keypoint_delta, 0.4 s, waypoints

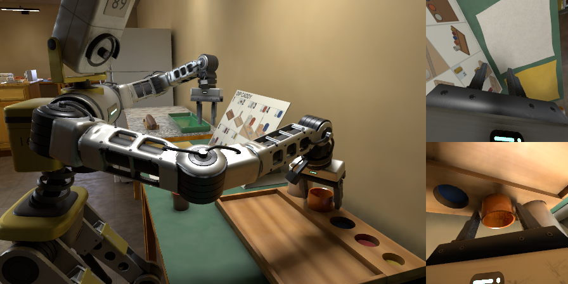R 276 347 716, 26 92 29, -74 0 67, 75. L -25 227 1110, -3 99 -10, -95 0 32, 41. Base. Camera 399, 0 27 96, 100 0 0

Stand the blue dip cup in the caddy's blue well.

R500487501500499500500499500 L500500500 B500500500
